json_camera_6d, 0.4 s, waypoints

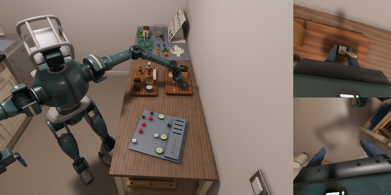R -584 324 779, 0 72 70, 72 -48 50, 110. L 300 -105 1497, 49 64 59, -4 70 -72, 32. Base. Camera 1011, 0 -72 -70
{"right": {"position": [-0.584, 0.324, 0.779], "rotation": [-0.698, -0.502, 0.511, 0.716, -0.484, 0.503], "gripper": 0.110}, "left": {"position": [0.300, -0.105, 1.497], "rotation": [0.870, -0.327, -0.369, -0.043, 0.696, -0.717], "gripper": 0.032}, "base": [0.000, 0.000, 0.000]}

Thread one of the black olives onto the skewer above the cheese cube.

{"right": {"position": [-0.584, 0.324, 0.779], "rotation": [-0.698, -0.502, 0.511, 0.716, -0.484, 0.503], "gripper": 0.110}, "left": {"position": [0.290, -0.112, 1.490], "rotation": [0.868, -0.327, -0.373, -0.044, 0.699, -0.714], "gripper": 0.033}, "base": [0.000, 0.000, 0.000]}
